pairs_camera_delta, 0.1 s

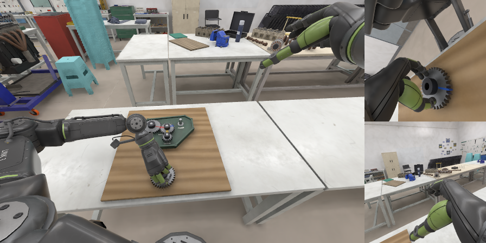R 211 -163 296, -37 -8 93, 65 -73 20, 96, tips 15 -12 123, 21 106 124, 4 106 125, -13 107 122, -28 104 102. L -79 202 544, 31 61 73, -30 -67 68, 52, tips 15 -13 124, 24 -80 126, 7 -80 125, -10 -40 66, -22 -39 60. Base. Camera 566, 0 -72 -69

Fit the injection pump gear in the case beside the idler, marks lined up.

L: position x=+0 y=+0 z=+0 rotation rx=+0.0 ry=+0.0 rz=+0.0 grip=-7 thumb thumb_x=+0 thumb_y=-7 thumb_z=+0 index index_x=+0 index_y=+5 index_z=+0 middle middle_x=+0 middle_y=+5 middle_z=+0 ring ring_x=+0 ring_y=+0 ring_z=+0 little little_x=+0 little_y=+0 little_z=+0 | base forward=+0 left=+0 turn_left=+0.0
